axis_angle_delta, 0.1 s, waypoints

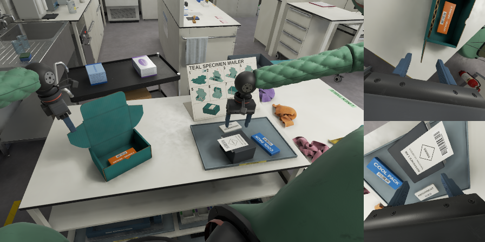R 656 -301 143, 0 0 -100, 35 94 0, 76. L 803 358 232, 4 -15 -99, -96 -27 0, 60. Base. Camera 43 235 774, 72 -32 -62, -39 -92 2

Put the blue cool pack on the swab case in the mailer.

right position: -3.5 -9.5 -0.2; rotation: -0.02 0.01 1.00 14.9
left position: 0.1 0.0 0.0
base: 0.0 0.0 0.0
